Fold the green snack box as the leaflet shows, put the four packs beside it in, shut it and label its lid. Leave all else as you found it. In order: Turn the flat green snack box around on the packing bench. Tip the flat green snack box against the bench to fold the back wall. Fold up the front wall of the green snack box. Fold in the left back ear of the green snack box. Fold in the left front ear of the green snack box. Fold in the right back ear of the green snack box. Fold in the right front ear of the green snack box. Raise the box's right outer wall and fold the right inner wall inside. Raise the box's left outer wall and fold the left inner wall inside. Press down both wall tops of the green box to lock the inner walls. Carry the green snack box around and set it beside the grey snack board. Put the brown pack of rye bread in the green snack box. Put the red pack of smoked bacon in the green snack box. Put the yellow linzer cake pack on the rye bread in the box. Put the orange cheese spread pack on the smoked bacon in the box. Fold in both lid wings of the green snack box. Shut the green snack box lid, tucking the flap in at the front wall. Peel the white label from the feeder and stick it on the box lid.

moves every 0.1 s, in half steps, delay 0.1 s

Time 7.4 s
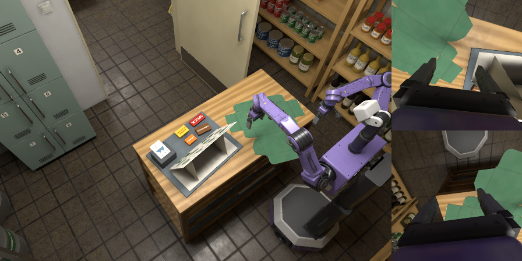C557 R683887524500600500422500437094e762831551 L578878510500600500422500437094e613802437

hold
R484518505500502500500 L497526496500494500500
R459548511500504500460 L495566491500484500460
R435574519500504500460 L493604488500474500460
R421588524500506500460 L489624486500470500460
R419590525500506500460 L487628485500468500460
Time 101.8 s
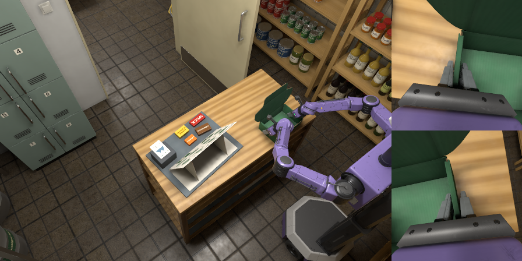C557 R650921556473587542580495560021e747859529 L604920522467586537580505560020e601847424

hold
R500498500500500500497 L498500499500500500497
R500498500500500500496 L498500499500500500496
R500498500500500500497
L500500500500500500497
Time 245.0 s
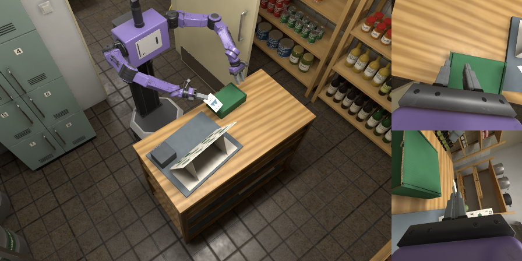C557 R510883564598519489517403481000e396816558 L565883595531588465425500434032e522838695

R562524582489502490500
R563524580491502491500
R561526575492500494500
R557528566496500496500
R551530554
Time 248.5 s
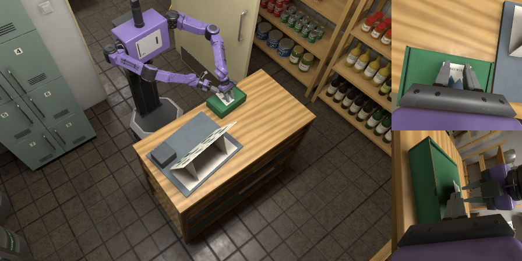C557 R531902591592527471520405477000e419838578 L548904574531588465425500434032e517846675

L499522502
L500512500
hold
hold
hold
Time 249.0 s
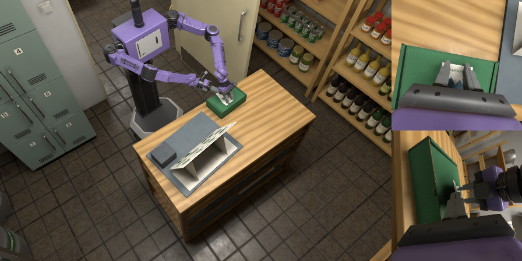C557 R531902591592527471520405477000e419839578 L548907574531588465425500434032e517847675

R499492502
R499486502500500500515
R499486502
hold
R499496502 L500504500
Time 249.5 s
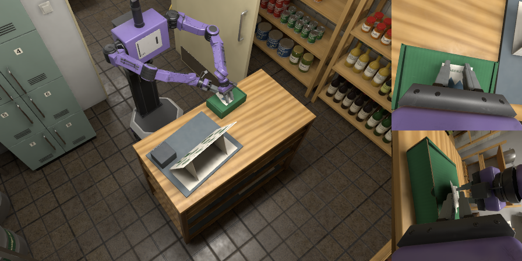C557 R531900591592527471520405477015e419837578 L548907574531588465425500434032e517847675

hold
hold
R498500499
R490500506
R482500514
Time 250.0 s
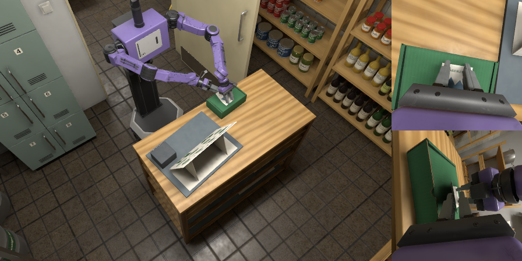C557 R531900591592527471520405477015e419837577 L548907574531588465425500434032e517847675

R475500519
R472500520
R467500517
R462498515
R448494501
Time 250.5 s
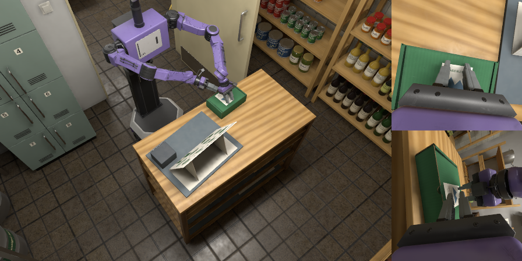C557 R524900595592527471520405477015e418834576 L548907574531588465425500434032e517847675

R437488482500500500515
R431478450
R432470426
R431464408
R436464408
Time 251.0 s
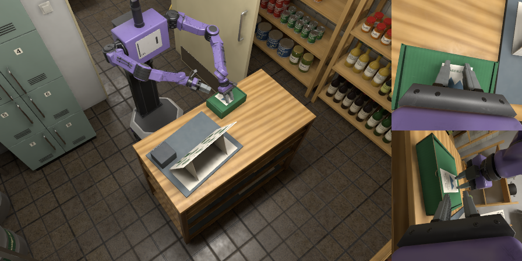C557 R512896588592527471520405477030e411827568 L548907574531588465425500434032e517847675

R455474433
R476486463
hold
hold
hold
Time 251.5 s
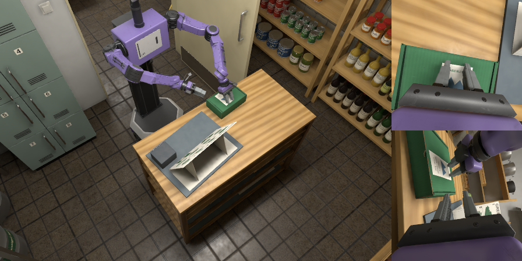C557 R504892577592527471520405477030e401821560 L547907574531588465425500434032e517847675

hold
hold
R501502498
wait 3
L496486504
L490470511e505494516
L479466525
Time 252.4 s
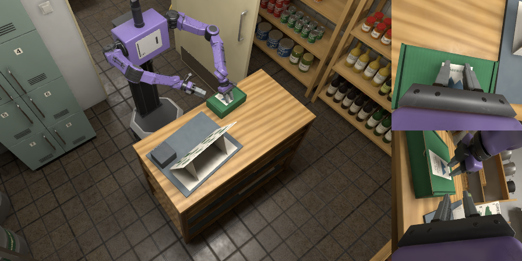C557 R504892577592527471520405477030e401821560 L547905574531588465425500434032e518847676

L466480537
L466502537
L475518528
L488528514
L496530504
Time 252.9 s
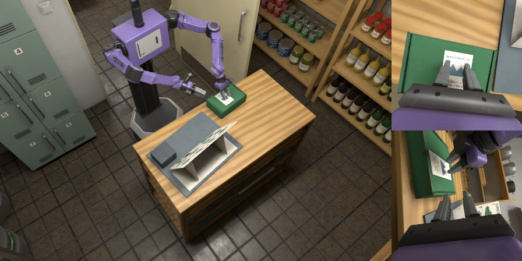C557 R504892577592527471520405477030e401821560 L542905581531588465425500434032e519847683

L497522501
R500500500 L497508501
L495486506
L488468514
L476466526
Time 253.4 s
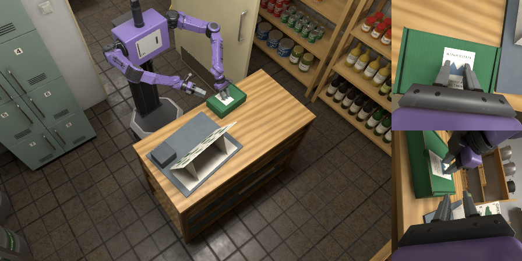C557 R505892577592527471520405477030e402821560 L541905581531588465425500434032e520847684

L466480537
L466502537
L475518528
L488528514
L496532504
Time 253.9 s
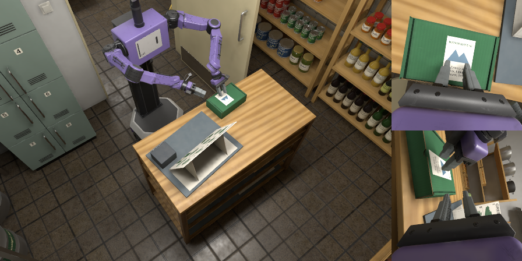C557 R504892577592527471520405477030e402821560 L535905588531588465425500434032e521846690

L497524501
hold
hold
hold
hold
R479476488 L500482500
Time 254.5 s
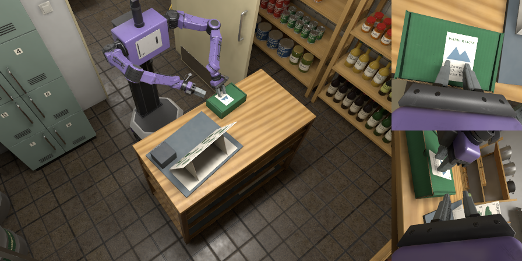C557 R504892577592527471520405477030e402821560 L535907588531588465425500434032e520847690

R459452475500500500535 L502456505
R440430464 L511430523
R437430465 L521420548500500500533
R454448475 L532420571
R477472489 L541422585
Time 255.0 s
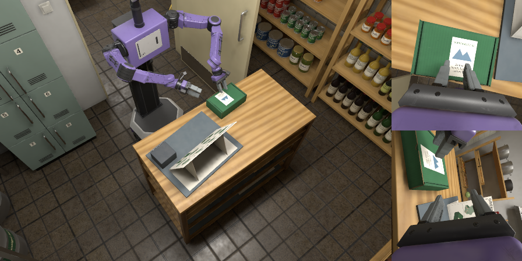C557 R495882571592527471520405477065e392813556 L537897592531588465425500434050e521843694

L544424591e494474589
L546424592e489478590
L543424593
L540426587
L527446562
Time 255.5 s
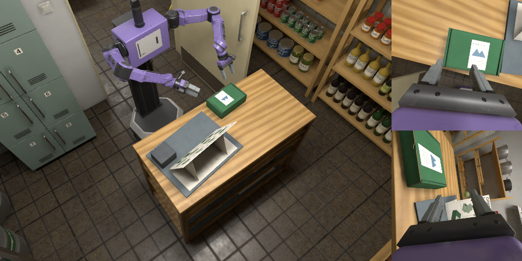C557 R494880571592527471520405477065e388810555 L547881611531588464425500434065e520837712

hold
hold
hold
hold
L500498500
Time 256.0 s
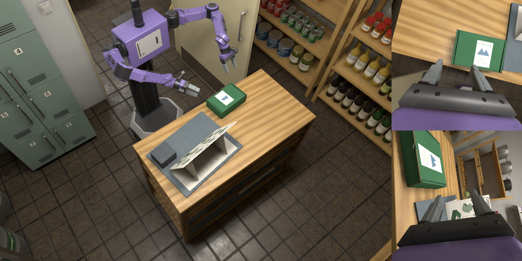C557 R493880571592527471520405477065e388810555 L549876617531588465425500434065e519835719

hold
hold
R500498500
hold
hold
hold
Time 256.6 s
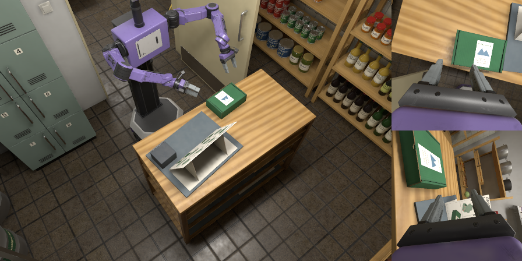C557 R493880571592527471520405477065e388810555 L549875617531588465425500434065e519835719

hold
hold
hold
hold
hold
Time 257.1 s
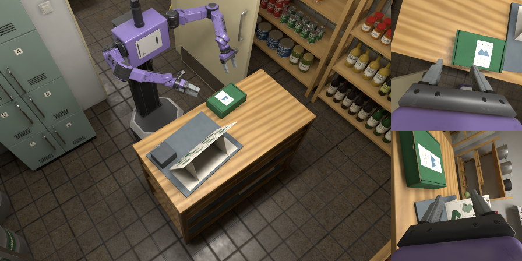C557 R493879571592527471520405477065e388810555 L549875617531588465425500434065e519835719

hold
hold
hold
hold
hold
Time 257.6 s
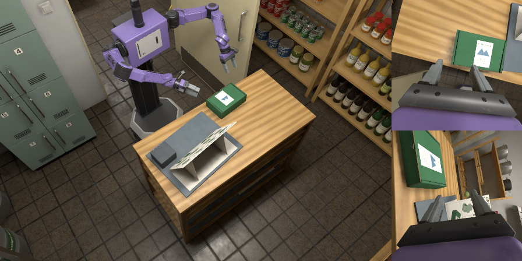C557 R493879571592527471520405477065e388810555 L549875617531588465425500434065e519835719

done
